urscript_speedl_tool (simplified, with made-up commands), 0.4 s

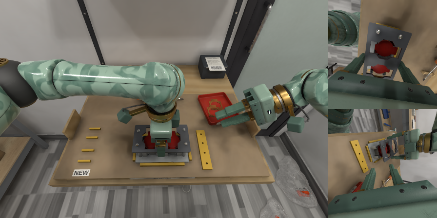R 167 343 251, -82 57 -1, -57 -82 -2, 39. L -8 397 223, -1 100 1, -1 -1 100, 91. Base. Head 0 50. Camera 500, 0 77 64, 100 0 0

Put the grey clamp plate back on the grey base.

right: speedl(in_tool([0.000, 0.000, 0.000, 0.00, 0.00, 0.00]), a=5)
right: rq_move(164)
left: speedl(in_tool([-0.005, -0.001, 0.016, 0.00, 0.00, 0.01]), a=5)
left: rq_move(62)
set_base([0.000, 0.000, 0.000])
set_head([0.00, 0.00])
